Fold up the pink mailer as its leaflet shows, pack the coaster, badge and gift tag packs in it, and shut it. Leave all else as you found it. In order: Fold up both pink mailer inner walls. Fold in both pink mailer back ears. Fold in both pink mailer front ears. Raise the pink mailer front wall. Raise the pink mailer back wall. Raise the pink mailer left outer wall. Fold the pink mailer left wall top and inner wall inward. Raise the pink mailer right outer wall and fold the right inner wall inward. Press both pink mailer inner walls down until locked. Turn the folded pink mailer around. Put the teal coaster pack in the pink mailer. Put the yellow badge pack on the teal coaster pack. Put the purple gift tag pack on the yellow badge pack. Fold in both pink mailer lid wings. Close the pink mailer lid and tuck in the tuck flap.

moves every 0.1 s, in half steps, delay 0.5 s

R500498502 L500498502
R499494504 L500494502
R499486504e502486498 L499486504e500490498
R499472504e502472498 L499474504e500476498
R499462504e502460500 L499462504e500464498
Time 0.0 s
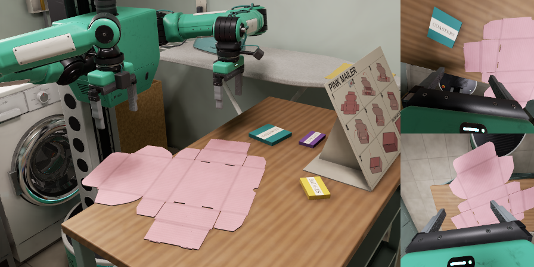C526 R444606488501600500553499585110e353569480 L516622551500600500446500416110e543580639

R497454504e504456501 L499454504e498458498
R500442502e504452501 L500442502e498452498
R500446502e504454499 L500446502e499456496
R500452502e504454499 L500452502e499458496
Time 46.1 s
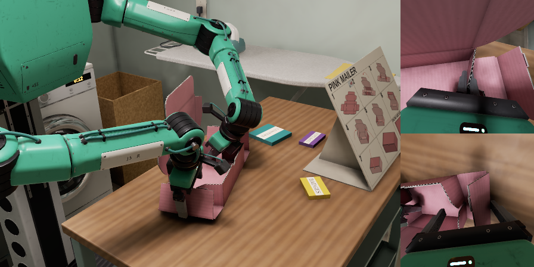C526 R488647464504592539470538413110e407583395 L499656522454581536560499580004e507582589

R512508543545498487500
R512518543548496485500
R512524543550496483500
R512530541548496485500
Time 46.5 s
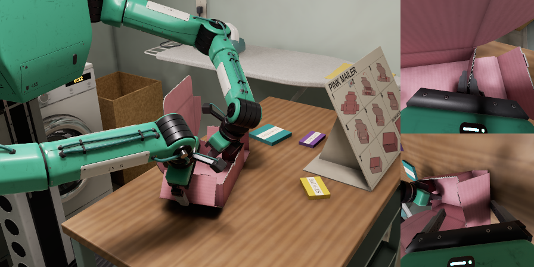C526 R488638466512579560474561425110e400586393 L499656521455582536560498580003e507582589

R512536541537496489500
hold
R499496504
R498496500507500497500
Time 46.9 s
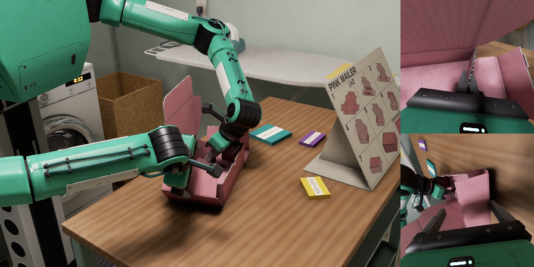C526 R489634466518564575479577440108e394593393 L499656522455582536559498580003e507582588

Re500500500
R500498502
hold
R502498502502500500460
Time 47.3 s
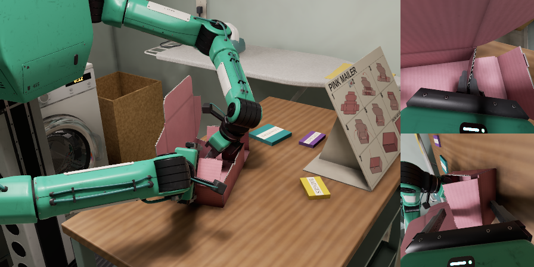C526 R491638472520549585484587453110e393602398 L499656522454582535560498580003e507582589

R502500500500500500460
R502500500500498500460
R502500500500500500470
hold
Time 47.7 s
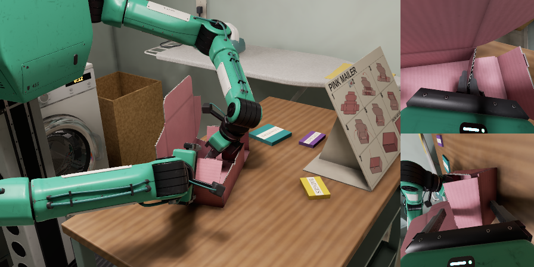C526 R490638472520547586485588455110e392601397 L499656522454582535560498580003e507582589

hold
R501502506498498502500
R498508508480494510500
R496512511461488521500
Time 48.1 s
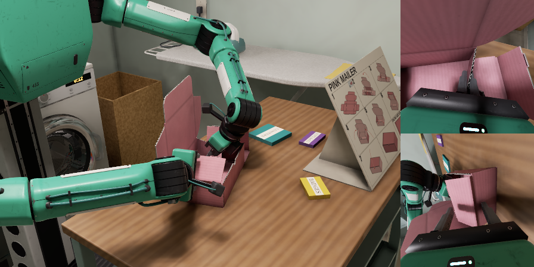C526 R490638471520547586485588455052e392601397 L499656522454582535560498580003e507582589

R496514511452486527500e575434501
R492518511451484533500e585434513
R490522510451482539500
R487526512453482544500
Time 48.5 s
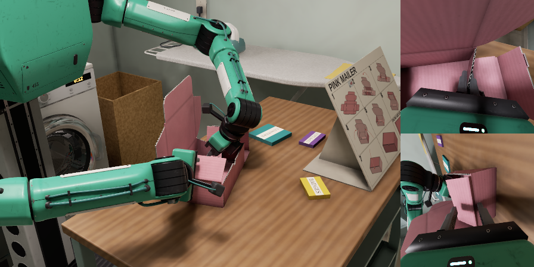C526 R490638471519549585484587453050e394599397 L499656522454582536560498580003e507582589

R486532511452484548500
R482538509451486553500
R481544504452488558500e595482596
R482544500455492554500e582494600
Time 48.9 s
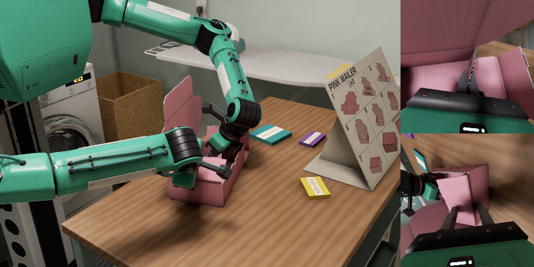C526 R488641474498576565474562426050e410587399 L499656522454582536560498580003e507582589

R488528498471496535500e548500568
hold
R497502495498500502500
hold
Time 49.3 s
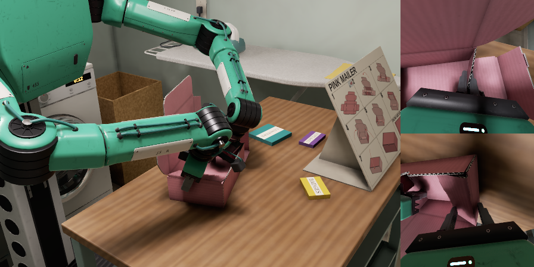C526 R485648476461586535468523408050e430581415 L499656522454582535560498580003e507582589

hold
R498502491500500500460
R495502483500500500460
R494502478500500500460
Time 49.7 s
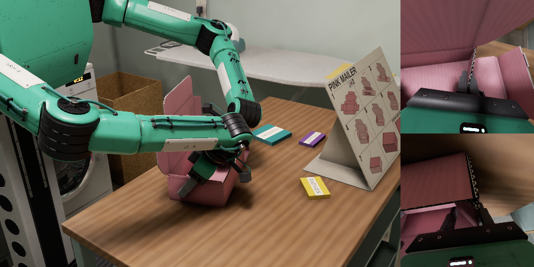C526 R483652476443580520468501405050e436581423 L499656522454582535560499580003e507582589

R494500478498500502470
R498498489
R499498494
hold
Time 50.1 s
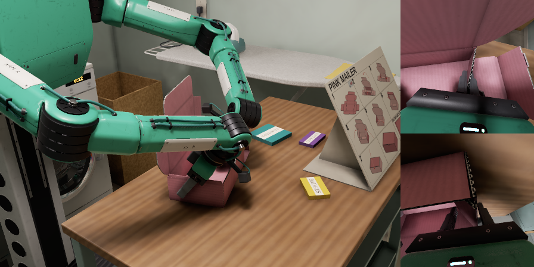C526 R482652475443580520468500405040e436581422 L499656521454582535560499580003e507582589

R501498496500500500500
hold
hold
hold
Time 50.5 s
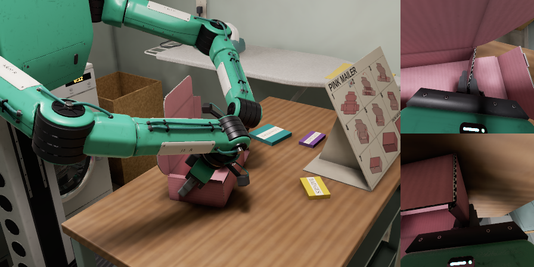C526 R482653473443580519468500405009e435581421 L499656521454582535559499580003e507582589

hold
hold
hold
R498504498503500507508 L495520505499500504511
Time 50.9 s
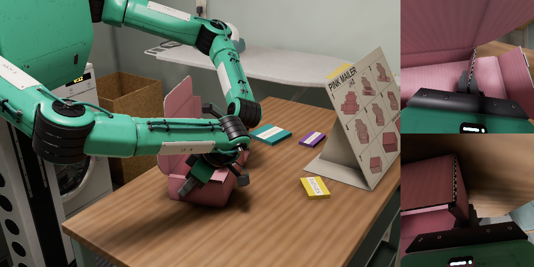C526 R482653472443580519468500405008e435581421 L499656521454582535559499580003e507582589

R498512498506500513500 L497508506
R496520499506500520500 L497498506499494506500
R492528500508502520500 L499484506499484506500
R492530500505502515500 L506456509498474500500
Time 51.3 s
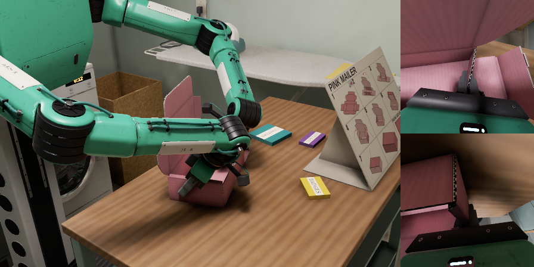C526 R482653472443580519468500405008e435581421 L499656521454582535559499580003e507582589

L513428509495468495500e508464554
R492528500503502507500 L518412514492466490500e506454571
R492524500 L519414516488470489500e499458575
L514444513491482494500e499472547
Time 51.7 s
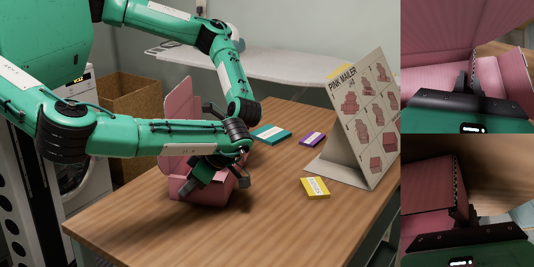C526 R481653472438576520469500405009e436583424 L498655522453581534557500582014e507582591

Le499490514
L500500498
hold
R492522500502500509490 L502500500498498498540
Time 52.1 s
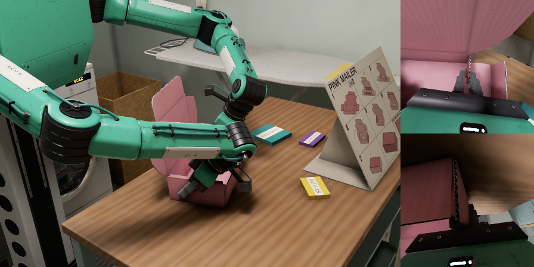C526 R482654472437575521468500405009e436583425 L501640525451585518537501593014e508573606

L512498511490498488540
R494520499 L524494523480496476540
L529492530475496471540
L528494532475496471540
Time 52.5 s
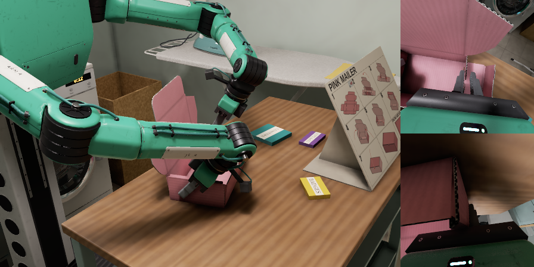C526 R482654472437575521468500405009e436583425 L503635526452587513532504595014e507572608

L529496528475496471531
L526504523477496471500
L517536516488496477500
L509572504501498486500
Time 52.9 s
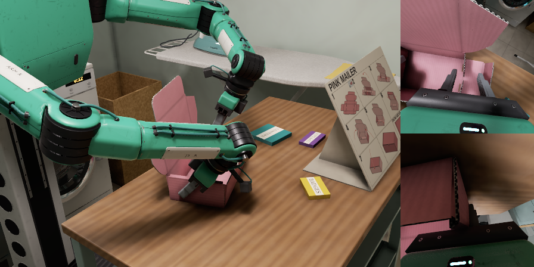C526 R482654472437575521468500405009e436583425 L506635529462592504531509595067e505570619

L501594486514500491500e512532458
L495596475522500490500e521536433
L492578476520500492500e518532438
L494554487
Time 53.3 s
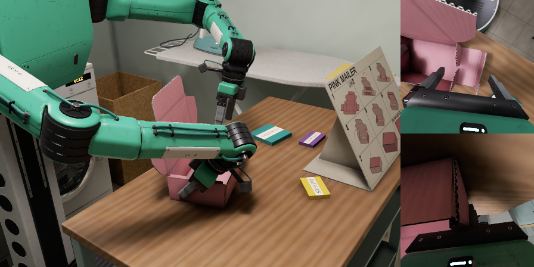C526 R482654472437575521468500405009e436583425 L511635535482597487531519593109e499569632

L499526496502500498500
hold
hold
hold
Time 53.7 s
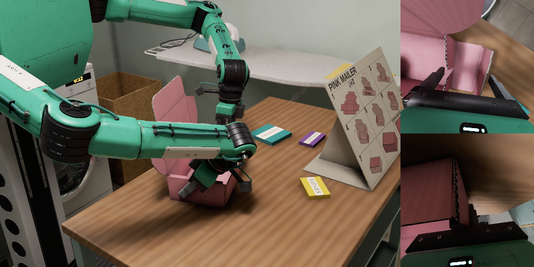C526 R482654472437575521468500405009e436583425 L511654532489599497532507594109e502576621

L496504479495500503500
L491500462491500504500
L490492459482500507500
L492484476476500508500
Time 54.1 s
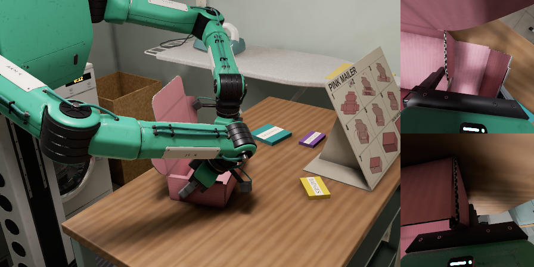C526 R482654472437575521468500405009e437583425 L511658531491600500532503595108e502577620

L493474482467502510500
L493464484463502511500
L493454482463502513500
L492450480461500513500
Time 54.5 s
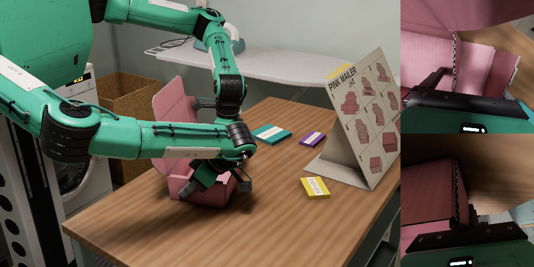C526 R482654472437575521468500405009e436583425 L510657528489599496531507595110e503578619

L492450478459500512500
L491452474457500512500
L491460474458500514500
L491468476458500514500
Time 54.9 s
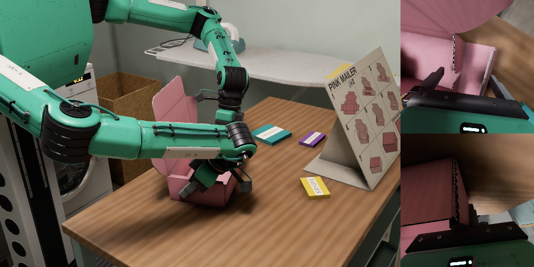C526 R482654472437575521468500405009e436583424 L510651528482595476530529591110e499577629

L492480478461500513500e480516520
L494488478463500513500e480520517
L495492483463500511500e479526512
L496496487463500511500
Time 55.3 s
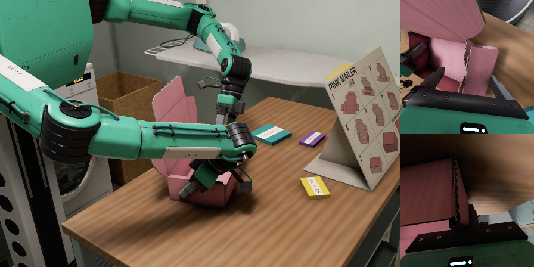C526 R482654472437575521469500405009e436583425 L509641524475584452527554580109e494577637

L498496491465500511500
L499498494469500510500
L499500496480500506500
L499500496491500502500
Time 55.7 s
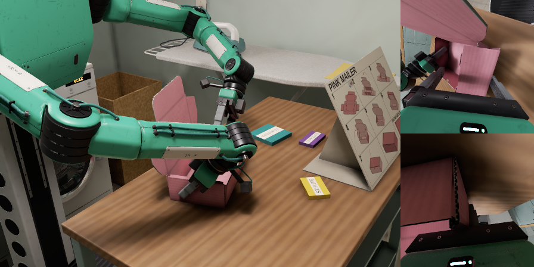C526 R482654472437575521468500405009e436583425 L507638520468565431521576562109e490581641

L497500495
hold
hold
L498500498500502502460
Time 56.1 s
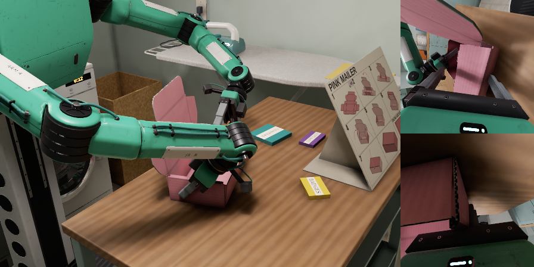C526 R482654472437575521468500405009e436583425 L508638520464548420515588546109e485587643

L498500498500502502460
L497498495500500500460
L499498496500500500467
hold
hold
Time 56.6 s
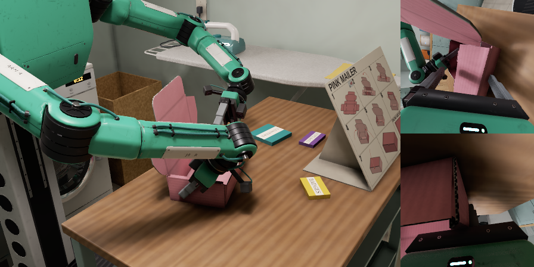C526 R482654472437575521468500405009e436583425 L508638520464547419515588545109e485587643

L497500495502502500500
L493504495521506496500
L491510492544510492500
L489514494556514495500
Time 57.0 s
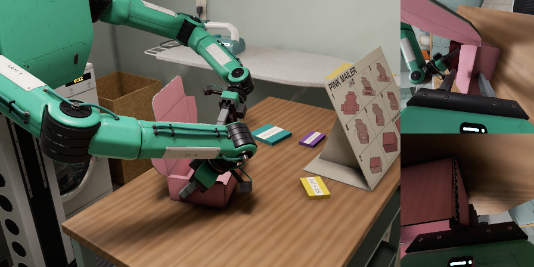C526 R482654472437575521468500405009e436583425 L507638520464547419515588545051e485587643

L489518496560516497500
L486520497563516502500
L484522497566518507500
L480530498569516512500
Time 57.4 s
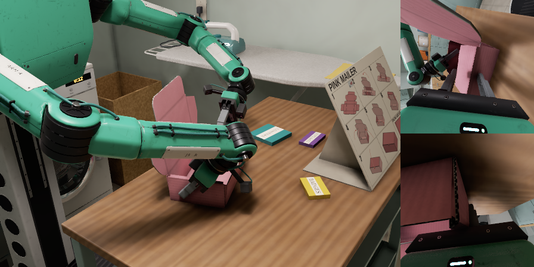C526 R482654472437575521468500405009e436583425 L507638520463556426518583553051e489584640

L479536502571514514500
L478544508572510518500e535502374
L482544511569508520500
L488528508547504511500
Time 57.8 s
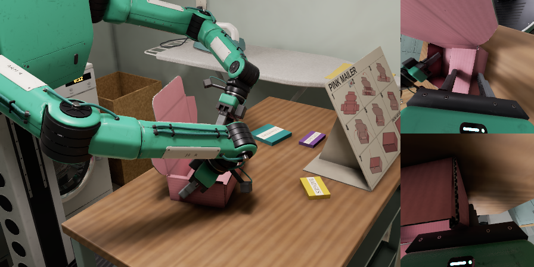C526 R482654472437575521468500405009e436583425 L504642519457581460526553580051e499580625

L497510504520502504500
hold
hold
L504502511500500498460
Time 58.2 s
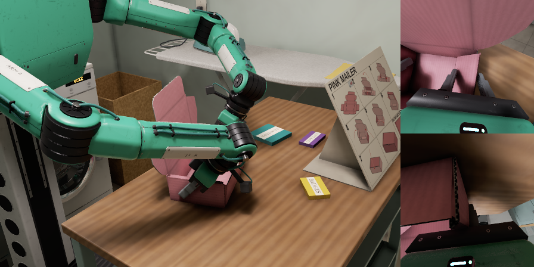C526 R482654472437575521468500405009e436583425 L500650520445584507531513594051e506580600

L507502518500500498460
L508500524500500500460
L504498513
hold
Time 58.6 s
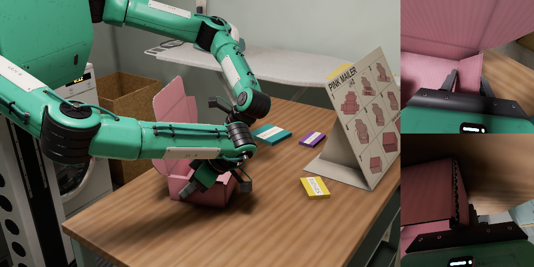C526 R482654472437575521468500405009e436583425 L499652521443580519532500595051e507581596

L500496500
hold
L500498498
L500498498
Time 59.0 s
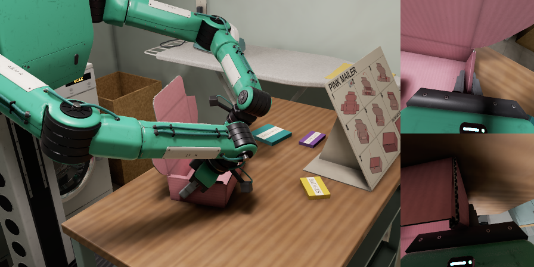C526 R482654472437575521469500405009e436583425 L500652525443580519531500595009e506581600

hold
hold
hold
hold
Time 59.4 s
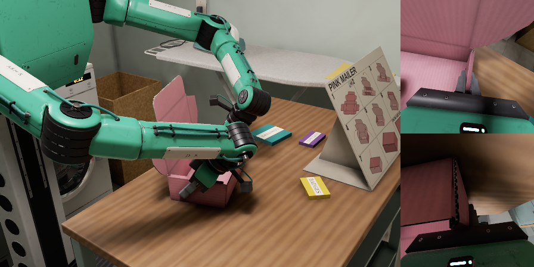C526 R482654472437575521469500405009e436583425 L500652525443580519532499595008e506580599

L500496498
hold
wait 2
R490520500500500508508 L498504498500500508508
L496512499503500517500
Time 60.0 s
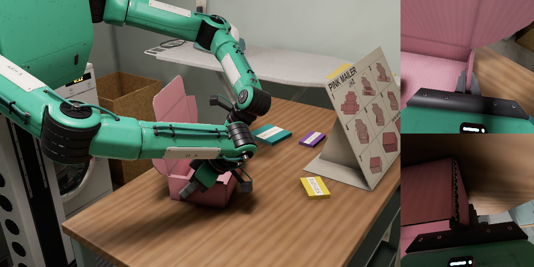C526 R482654472437575521468501405009e436583425 L500652525443580520532499595008e506580599

R490522500502500509500 L494520499506500522500
R488524500 L492526500507500516500
R485532501 L489536502506500513500
R483538503 L487542502
R483540503 L487544504504498511508
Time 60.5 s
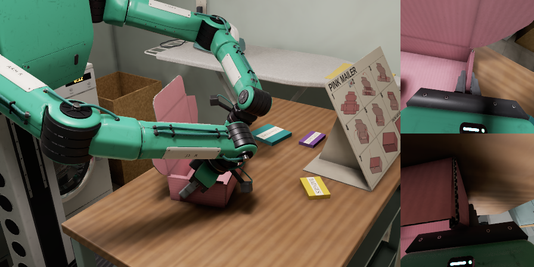C526 R482654472437575521469500405009e437583425 L500652525440577520532500595009e506581598

R483540503
L485540503
hold
hold
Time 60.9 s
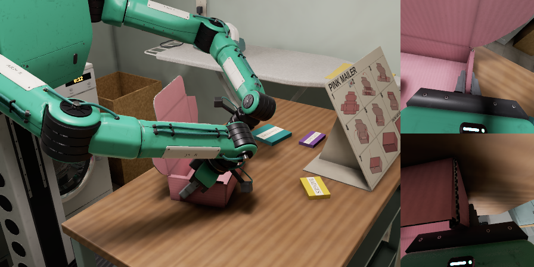C526 R482654472437575521469500405010e437583426 L500653525438576521532500595010e506582596

R481534502 L485534503
R485522501 L487524502
R488512500e506508511 L492512500
R490508500 L492510500
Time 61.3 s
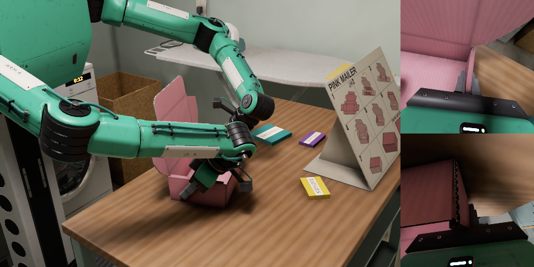C526 R482654472438576520469500405010e437584426 L501654525440577520532500595010e506583597

L492510500
hold
hold
R488512500
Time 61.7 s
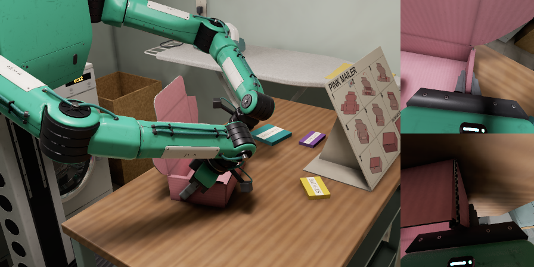C526 R482654472438576521469500405009e437583425 L501654525440577520532500595010e506583597

hold
hold
hold
hold
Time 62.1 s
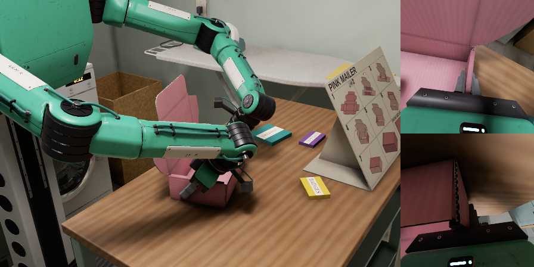C526 R482654472438575521469500405009e437583425 L501653525439576521532500595010e506583597

hold
R492502498500500502511 L494504499501498504511e501498494
R496494497497500493500 L496496499499498496500
R496490497 L496494499
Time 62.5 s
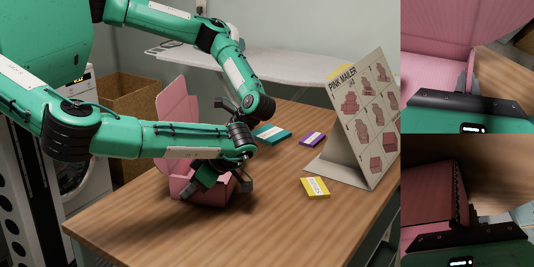C526 R482654472438575521468500405009e437583425 L501653525438576521532500595010e506582597

L494494501502500502500
hold
R498498502500500500500
hold
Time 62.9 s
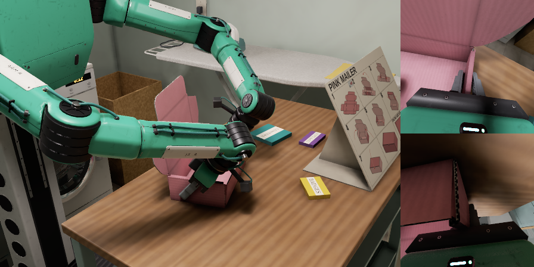C526 R483654472441578520469500405020e436581422 L501653524441578520532500595020e506581599

hold
hold
hold
hold
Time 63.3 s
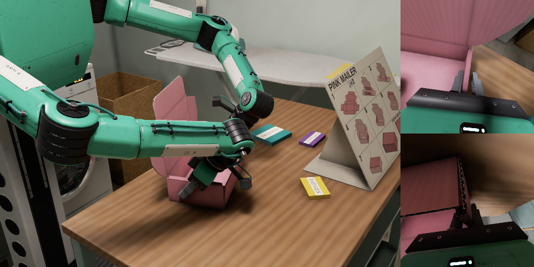C526 R482653472440578520468500405021e436581422 L500652524440578520532500595021e506581599

R498502500 L496502501
R498504500
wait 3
R495498495498500498480
R493496493498498498500
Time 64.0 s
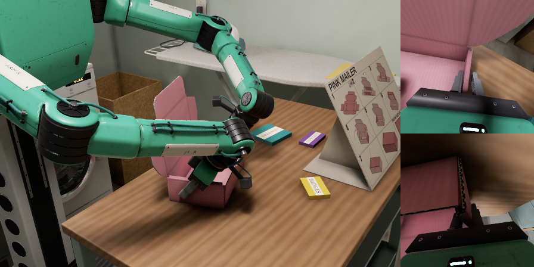C526 R482653472440578520468500405021e436581422 L500653525440577520532500595021e506581599

R495494493
hold
R498496498500500498500
hold
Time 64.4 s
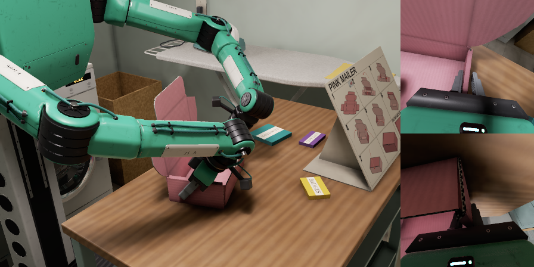C526 R482653472441578520468500405013e435581422 L500653525440577520532500595020e506581599

hold
hold
R498504500503500505508
R496512501506500509500
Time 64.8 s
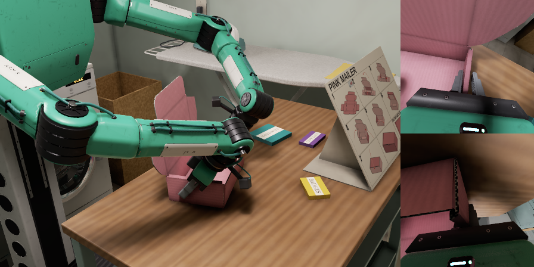C526 R482653471441578518469499405008e435581421 L500653525440578520532500595021e506581599

R492518500506500513500
R490526500505500515500
R487534502 L498500500500500500500
R485540501502502511508
R485540501
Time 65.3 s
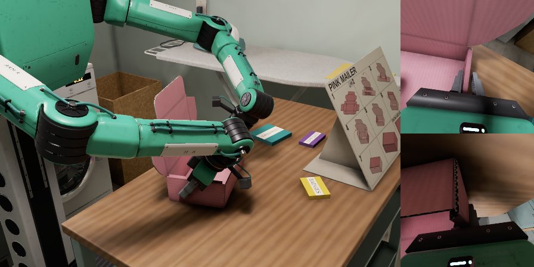C526 R482653471439577519469500405009e436582422 L500653525440578520532500595021e506581599

R483538503
hold
R481536502
hold
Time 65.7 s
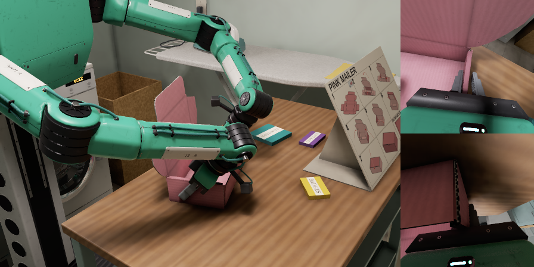C526 R482654471438576520469500405010e436583424 L499653525440578520532500595021e506581598

R481534502
R485522501
R490510500
R490508500
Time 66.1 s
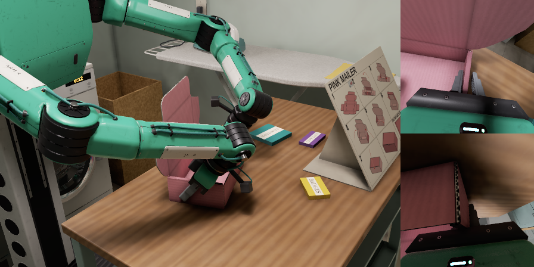C526 R482655471439577519469500405010e436583424 L499653525440578520532500595021e506581598

R490510500505500515500
hold
R490512500
L498500500500500500480
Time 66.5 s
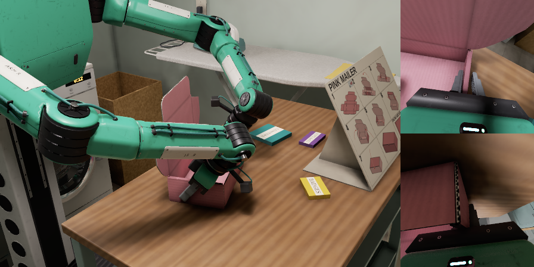C526 R482655471439577520469500405010e436583424 L500653525440578520532500595021e506581598

L494498497
L493496496
L493496496
hold
hold
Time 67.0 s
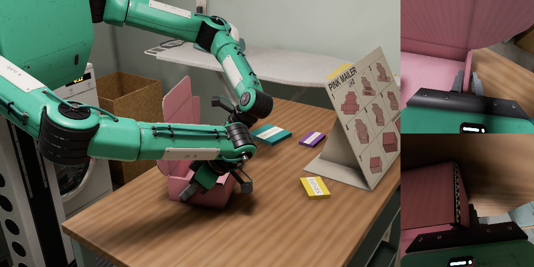C526 R482654471438576520469500405010e436583424 L500653525440578520531500595020e506581599

hold
L496506499501502504508
L494512499502502509500
L492518500504502513500
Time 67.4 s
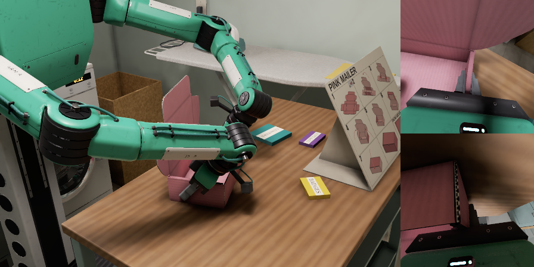C526 R482654471438576520470501405010e436583424 L499652524440578519531500595009e506581599

L490526500505502515500
L489534502
L487542504
L485542503506500513508
hold
